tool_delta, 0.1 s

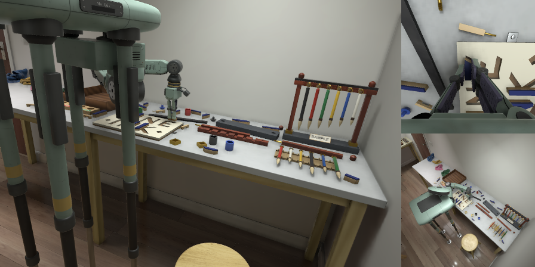R -114 386 1246, 0 100 0, -37 0 -93, 13. Base. Camera 1243, 3 36 93, 100 -8 0

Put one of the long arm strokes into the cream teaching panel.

R500500503500500500487 B500500500
